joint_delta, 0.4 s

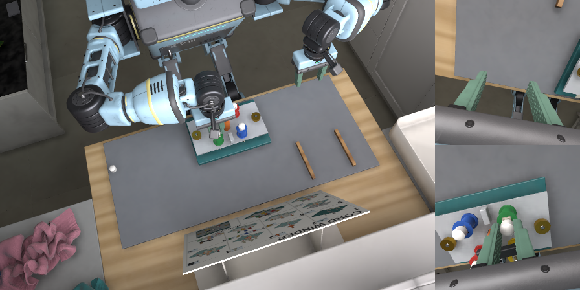R joints 136 21 -86 102 100 -95 82, 483 -44 110, 0 1 -100, 0 -100 -1, 19. L joints 135 59 -77 122 -74 105 -115, 429 267 144, 0 0 -100, -1 -100 0, 60. Torso joints 252. Base. Camera 1017 -133 1062, -45 7 -89, 30 95 -8

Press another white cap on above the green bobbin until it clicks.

R492501496504491506502481
